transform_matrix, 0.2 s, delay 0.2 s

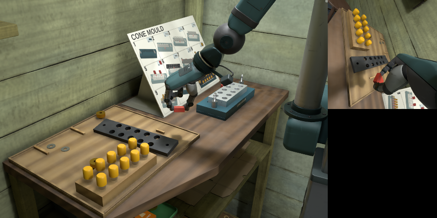R -7 495 118, 24 13 -96, -46 89 0, 14, tips 15 26 124, 16 65 126, 7 45 63. Base. Camera -763 159 515, 80 40 -44, 45 -89 1
matrix: -0.857 -0.458 0.238 -0.007 -0.440 0.889 0.125 0.495 -0.269 0.002 -0.963 0.118; gripper: 0.014; thumb: 0.015 0.026 0.124; index: 0.016 0.065 0.126; middle: 0.007 0.045 0.063
base: 0.000 0.000 0.000

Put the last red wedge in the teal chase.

matrix: -0.857 -0.458 0.238 -0.005 -0.440 0.889 0.125 0.495 -0.269 0.002 -0.963 0.119; gripper: 0.000; thumb: 0.016 0.039 0.121; index: 0.017 0.053 0.122
base: -0.094 0.008 -0.175
